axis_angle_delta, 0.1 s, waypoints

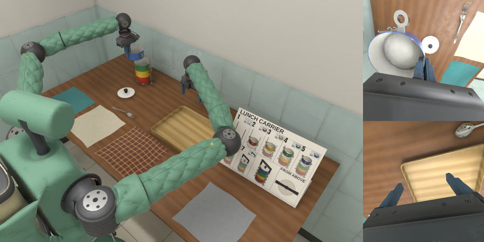R 878 41 949, 0 0 -100, 0 -100 0, 110. L 832 505 1055, 0 0 -100, -100 0 0, 4. Base. Camera -102 -771 1931, 55 49 -68, 67 -75 -1

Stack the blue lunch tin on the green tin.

right position: 0.0 0.0 0.0; rotation: 0.91 -0.42 -0.02 0.1
left position: 6.7 3.3 -0.8; rotation: 0.39 -0.52 -0.76 0.7; gripper: 0.0
base: 0.0 0.0 0.0
